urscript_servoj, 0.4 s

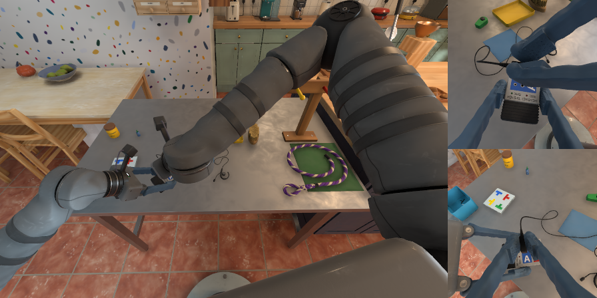R joints 111 13 -115 129 -157 74 83, 464 82 183, 61 36 -71, 52 -86 0, 8. L joints 24 47 -35 134 -147 80 -24, 456 93 112, 41 -59 -69, -86 -51 -7, 54. Camera 97 -19 606, 65 -17 -74, -25 -97 0
servoj([1.9372, 0.2267, -2.0111, 2.2454, -2.7480, 1.3002, 1.4463]) # right
rq_move(238) # right
servoj([0.4271, 0.8156, -0.6119, 2.3359, -2.5738, 1.3963, -0.4224]) # left
rq_move(144) # left

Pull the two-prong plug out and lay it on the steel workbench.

servoj([1.9179, 0.2942, -2.0175, 2.2571, -2.7580, 1.2456, 1.4618]) # right
rq_move(255) # right
rq_move(164) # left
